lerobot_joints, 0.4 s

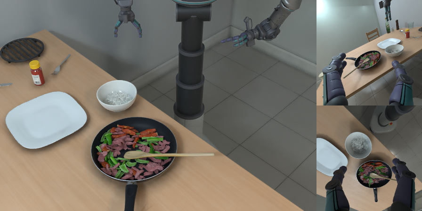R joints 167 16 -14 142 -30 -24 -79, 210 -248 331, 1 1 -100, 1 100 1, 77, tips 0 -45 96, 8 44 97, -8 44 97. L joints 109 31 -11 133 -97 83 38, 223 118 299, 40 -91 -7, -84 -33 -44, 78, tips 0 45 96, 8 -44 97, -8 -44 97. Torso joints 512. Camera 1419 -121 1053, -75 -2 -66, 0 100 -2
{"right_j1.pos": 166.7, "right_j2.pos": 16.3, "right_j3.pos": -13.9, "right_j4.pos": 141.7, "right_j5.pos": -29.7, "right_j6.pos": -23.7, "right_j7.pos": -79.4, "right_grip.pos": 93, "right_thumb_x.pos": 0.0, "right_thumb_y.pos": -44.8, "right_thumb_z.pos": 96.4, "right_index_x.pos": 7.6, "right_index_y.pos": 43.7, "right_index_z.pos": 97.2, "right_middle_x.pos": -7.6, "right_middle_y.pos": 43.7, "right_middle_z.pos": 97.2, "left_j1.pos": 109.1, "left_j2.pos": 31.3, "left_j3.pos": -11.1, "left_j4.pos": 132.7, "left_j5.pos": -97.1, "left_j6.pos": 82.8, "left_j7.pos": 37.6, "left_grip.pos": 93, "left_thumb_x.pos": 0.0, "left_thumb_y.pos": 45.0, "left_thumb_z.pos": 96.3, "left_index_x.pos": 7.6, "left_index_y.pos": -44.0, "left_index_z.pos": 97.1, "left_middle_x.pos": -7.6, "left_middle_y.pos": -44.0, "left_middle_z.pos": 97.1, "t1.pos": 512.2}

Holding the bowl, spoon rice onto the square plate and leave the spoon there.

{"right_j1.pos": 157.6, "right_j2.pos": 16.1, "right_j3.pos": -5.3, "right_j4.pos": 137.9, "right_j5.pos": -22.4, "right_j6.pos": -12.8, "right_j7.pos": -70.2, "right_grip.pos": 59, "right_thumb_x.pos": 0.0, "right_thumb_y.pos": -32.5, "right_thumb_z.pos": 96.5, "right_index_x.pos": 7.6, "right_index_y.pos": 26.6, "right_index_z.pos": 97.2, "right_middle_x.pos": -7.6, "right_middle_y.pos": 26.6, "right_middle_z.pos": 97.2, "left_j1.pos": 111.4, "left_j2.pos": 29.2, "left_j3.pos": -11.3, "left_j4.pos": 132.0, "left_j5.pos": -97.0, "left_j6.pos": 81.4, "left_j7.pos": 38.7, "left_grip.pos": 60, "left_thumb_x.pos": 0.0, "left_thumb_y.pos": 32.1, "left_thumb_z.pos": 96.4, "left_index_x.pos": 7.6, "left_index_y.pos": -26.6, "left_index_z.pos": 97.0, "left_middle_x.pos": -7.6, "left_middle_y.pos": -26.6, "left_middle_z.pos": 97.0, "t1.pos": 512.2}
